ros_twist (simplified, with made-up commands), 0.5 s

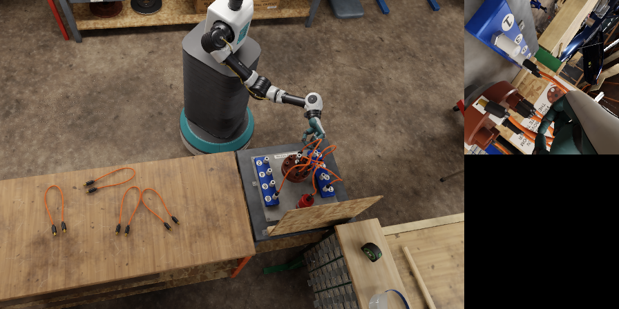R 673 -334 1029, -6 -98 -20, 99 -3 -16, 0, tips 17 36 108, 19 51 109, 7 45 63, -10 43 56, -22 42 51. Base. Camera 687 -1216 2387, -18 42 -89, 83 55 10

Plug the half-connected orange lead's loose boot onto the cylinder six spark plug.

twist: {linear: {x: -0.023, y: 0.009, z: 0.075}, angular: {x: 0.00, y: 0.00, z: -0.14}}
gripper: {position: 0.000}
thumb: {thumb_x: 0.000, thumb_y: 0.000, thumb_z: 0.000}
index: {index_x: 0.000, index_y: 0.000, index_z: 0.000}
middle: {middle_x: 0.000, middle_y: 0.000, middle_z: 0.000}
ring: {ring_x: 0.000, ring_y: 0.000, ring_z: 0.000}
little: {little_x: 0.000, little_y: 0.000, little_z: 0.000}
cmd_vel: {linear: {x: 0.000, y: 0.000}, angular: {z: 0.000}}
